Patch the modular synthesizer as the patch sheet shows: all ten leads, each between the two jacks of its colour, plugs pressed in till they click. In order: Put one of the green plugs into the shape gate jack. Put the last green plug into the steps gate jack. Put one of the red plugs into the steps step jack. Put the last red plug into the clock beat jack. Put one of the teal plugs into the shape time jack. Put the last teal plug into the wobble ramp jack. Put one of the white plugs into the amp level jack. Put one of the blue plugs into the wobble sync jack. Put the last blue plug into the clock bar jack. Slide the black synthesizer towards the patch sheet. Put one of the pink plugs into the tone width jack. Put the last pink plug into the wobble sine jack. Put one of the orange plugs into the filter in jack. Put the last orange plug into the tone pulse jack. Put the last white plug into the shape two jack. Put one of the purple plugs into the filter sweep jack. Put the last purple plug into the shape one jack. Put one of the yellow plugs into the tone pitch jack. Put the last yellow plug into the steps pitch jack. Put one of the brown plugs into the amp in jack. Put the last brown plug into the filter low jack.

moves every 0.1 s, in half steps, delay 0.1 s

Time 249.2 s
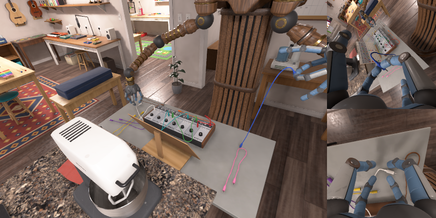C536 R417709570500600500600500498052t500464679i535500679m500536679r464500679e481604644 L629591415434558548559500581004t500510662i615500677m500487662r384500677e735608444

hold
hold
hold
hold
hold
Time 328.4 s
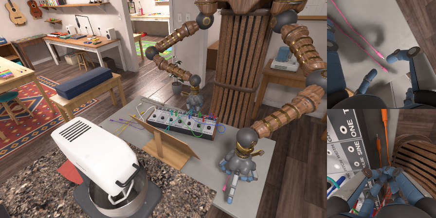C536 R542711515501600499598499521000t500498676i511503680m512516683r502512672e468608580 L572706372500600499586500450044t500532663i646500658m500468663r354500657e661602414

R469506451501510502500
R467506452501508502500
R468506453502508499500
R469508460
R472508467
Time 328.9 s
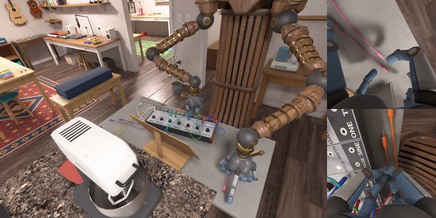C536 R540711510501600499599499513000t500499676i511503680m514516682r503513671e468609579 L573706372500600500586500450044t500532663i646500658m500468663r354500657e661602414

hold
hold
hold
hold
hold
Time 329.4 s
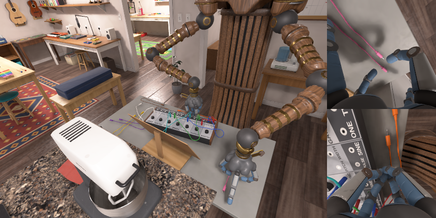C536 R539711507501600499599499513000t500498676i511503680m514516682r503512671e468609578 L573706372500600500586500450044t500532663i646500658m500468663r354500657e662602414

hold
Ri459497469r522488482
hold
hold
hold
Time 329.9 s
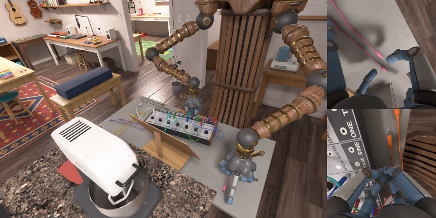C536 R538711507501600499599500513000t500498676i511502680m514516682r503512672e468609578 L573706372500600500586500450044t500532663i646500658m500468663r354500657e662601414

R496506506m491454467r522493482
R507504519t500516489i465498475m492459471r517494486
R514500524t500504496i483499488m492477485r501495497
R518492522t500491501i501499497m492496495r485496506
R512476516t500489501i506500498m492503497r481497507
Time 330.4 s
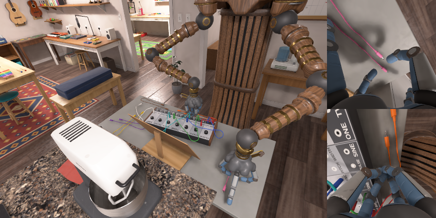C536 R540711510501600500599499513001t500493678i511500680m514514681r502509671e468609579 L572707372500600500586500450044t500532663i646500658m500468663r354500657e662601414

R507458510i505501499m493503498r483497507
R503436505m496502499r490496503
R501418502m493501500r496493501e486466498
R499406498e485462496
R498402496
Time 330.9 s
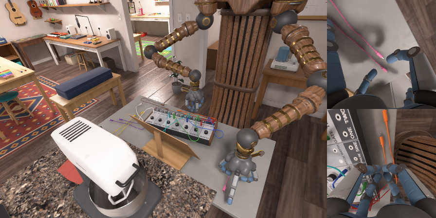C536 R541694511501600500599499513013t500484679i517500679m502516678r483502678e465601580 L572706372500600500586500450044t500532663i646500658m500468663r354500657e662601414

R496410493
R494422487
R494442487
R496464493
R498484496
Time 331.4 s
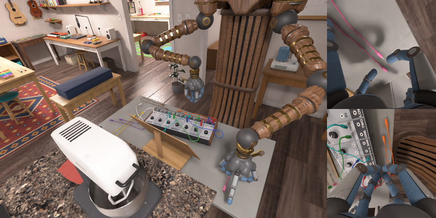C536 R540674509501600500599499513013t500484679i517500679m500516678r483500678e462592577 L572706372500600500586500450044t500532663i646500658m500468663r354500657e662601414

hold
hold
hold
L501518502500504500500t500494500m500506500
L499538503500508500500m500510500
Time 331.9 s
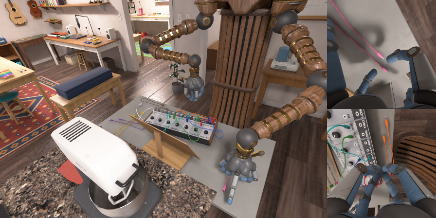C536 R539673508501600500599499513013t500484679i517500679m500516678r483500678e462592577 L572708372500600500586500449042t500531663i646500658m500469663r354500657e662602414

L497548504500508500500m500505500
L499542503t500495500m500505500
L501526502498502501500t500498499m500503498
L502510504t500493495i495500504m500513492r503500503
L503508501t500499500i500499500m500502499r501500500
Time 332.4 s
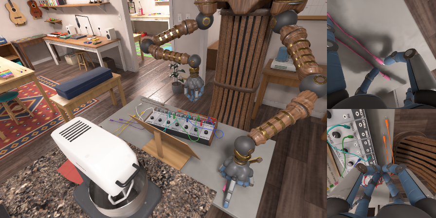C536 R539673508501600500599499513013t500484679i517500679m500516678r483500678e462592577 L572717372500600500584500445024t500523661i645500658m500479661r354500658e658607417

L503514501500500500500t500493496i496500503m500510494r502500502
L501512502t500502503i503500498m500495504r498500498
L499506503t500498499i500500501m500504499r501500501
L501502502t500503503i503500498m500494505r499500499
Lr497500497
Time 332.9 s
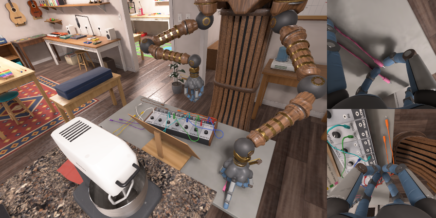C536 R539673508501600500599499513013t500484679i517500679m500516678r483500678e462592577 L572720372500600500584500445017t500520661i645500659m500483660r358500661e657609418

hold
hold
hold
Lt500498500m500503500r498500498
Lt500496500m500505500
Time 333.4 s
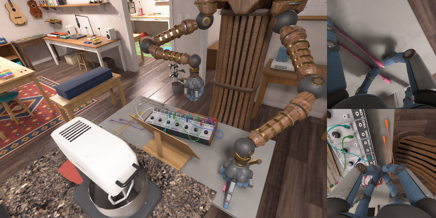C536 R539673508501600500599499513013t500484679i517500679m500516678r483500678e462592577 L572720372500600500584500445023t500521662i646500658m500479663r356500660e657609418

Lt500495500m500505500
Lt500496501m500505500r497500497
Lt500495501m500505500
Lt500495500m500505500
Lt500494500m500505500
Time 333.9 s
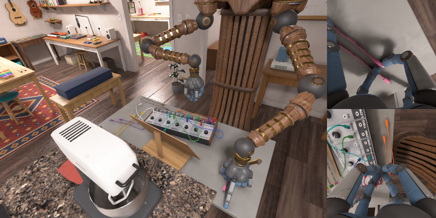C536 R539673508501600500599499513013t500484679i517500679m500516678r483500678e462592577 L572720372500600500584500445008t500514663i646500658m500486663r358500661e657609418

Lt500497500m500501500
Lt500499498i499500501m500504497r497500497
Lt500498496i496500503m500506494r500500499
Li494500505r502500502
Lt500496498i494500505m500506496r502500502
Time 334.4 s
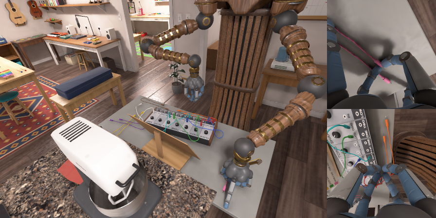C536 R539673508501600500599499513013t500484679i517500679m500516678r483500678e462592577 L572720372500600500584500445005t500513662i642500661m500488662r361500664e657609418

Li492500506r501500501
Lt500495497i492500506m500507496r503500502
Lt500495497i492500506m500508495r505500503
Lt500495496i492500506m500509494r505500504
Lr508500505
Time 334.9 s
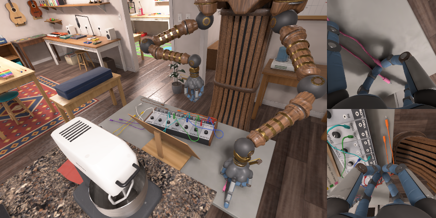C536 R539673508501600500599499513013t500484679i517500679m500516678r483500678e462592577 L572720372500600500584500445005t500512663i638500664m500488663r366500667e657609418

hold
R503492501t500494500i506500500m500506500r494500500 L501492502t500493495i492500506m500511492r503500502
R503480496500502500500t500488500i511500500m500512500r489500500 L502480504i494500504r502500501e499486494
R506468477498512496500t500484500i516500500m500517500r484500500 L502462504502494504500t500492494i498500501m500512491
R514462446496524491500t500486500i515500500m500515501r485500501 L504444503504482509500i502500498m500513490r499500499
